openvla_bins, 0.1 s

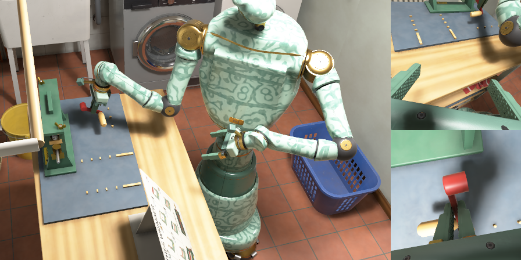R -426 -86 2027, -38 68 63, -33 -74 59, 8. L 54 59 1838, -86 14 50, 29 -68 68, 110. Base. Camera 1532, 9 -69 -71

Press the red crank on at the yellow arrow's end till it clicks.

131 141 114 123 118 138 1 128 128 128 128 128 128 255 128 128 128
